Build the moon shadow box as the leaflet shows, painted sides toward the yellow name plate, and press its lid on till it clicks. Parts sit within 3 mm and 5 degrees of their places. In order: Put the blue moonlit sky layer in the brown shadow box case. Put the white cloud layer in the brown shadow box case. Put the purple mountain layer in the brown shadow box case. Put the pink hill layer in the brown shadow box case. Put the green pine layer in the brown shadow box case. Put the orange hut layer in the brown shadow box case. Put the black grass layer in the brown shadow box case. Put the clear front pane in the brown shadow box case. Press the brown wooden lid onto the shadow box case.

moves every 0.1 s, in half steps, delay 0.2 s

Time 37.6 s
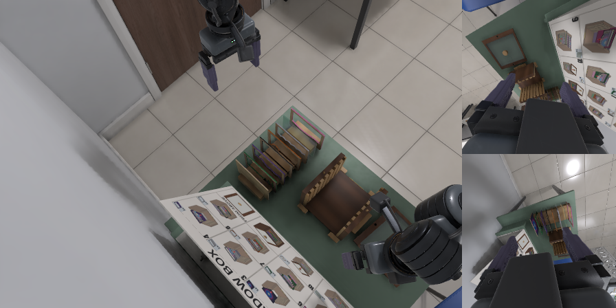C568 R479672364500599487583507556094e504599440 L543696272489599508402490484094e625667305

hold
B501497500
B503488500
B506477500
B510466499
B512457499
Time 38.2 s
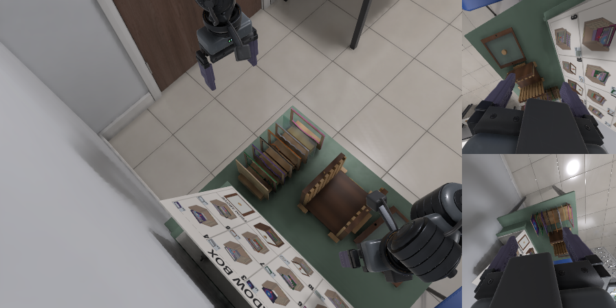C568 R476673366500599487583507556094e502599441 L540696273489599508402490484094e624667307

B514449500
B516443500
B517440499
B517439499
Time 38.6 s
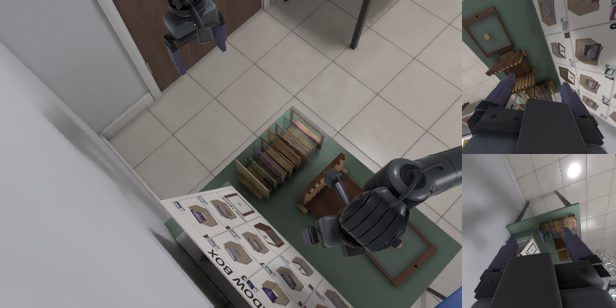C568 R458672377500599487583507555094e486599451 L522696285489599508402490484094e607667317

B517439499
B516443499
B514449500
B512456500
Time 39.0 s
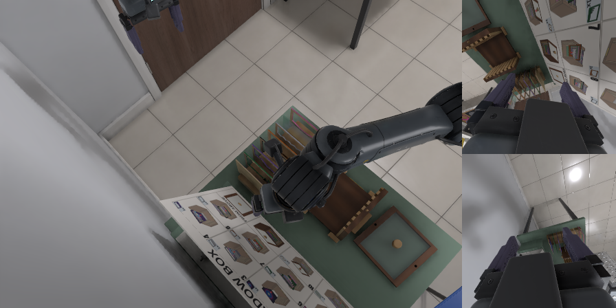C568 R434672393500599487583507555094e462599466 L497696300489599508402490485094e583667331

B509465500
B507476499
B504487499
hold
